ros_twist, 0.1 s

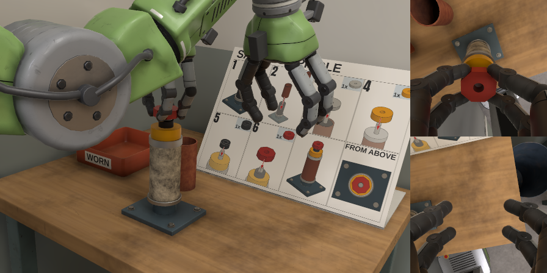R 537 -356 1097, 29 -10 -95, -33 -95 0, 60, tips 18 -38 147, 18 38 147, -18 38 147, -18 -38 147. L 572 -142 1058, -1 0 -100, -55 -83 0, 18, tips 19 17 145, 18 -17 145, -18 -17 145, -18 17 145. Camera -69 -513 1268, 86 40 -32, 43 -90 5

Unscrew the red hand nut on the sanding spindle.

right_twist: {linear: {x: 0.000, y: 0.000, z: 0.000}, angular: {x: 0.00, y: 0.00, z: 0.00}}
right_gripper: {position: 0.060}
right_thumb: {thumb_x: 0.000, thumb_y: 0.000, thumb_z: 0.000}
right_index: {index_x: 0.000, index_y: 0.000, index_z: 0.000}
right_middle: {middle_x: 0.000, middle_y: 0.000, middle_z: 0.000}
right_ring: {ring_x: 0.000, ring_y: 0.000, ring_z: 0.000}
left_twist: {linear: {x: 0.000, y: 0.000, z: 0.000}, angular: {x: 0.01, y: 0.01, z: 1.08}}
left_gripper: {position: 0.019}
left_thumb: {thumb_x: 0.000, thumb_y: 0.038, thumb_z: 0.011}
left_index: {index_x: 0.000, index_y: -0.055, index_z: 0.015}
left_middle: {middle_x: 0.000, middle_y: -0.050, middle_z: 0.015}
left_ring: {ring_x: 0.000, ring_y: 0.056, ring_z: 0.015}
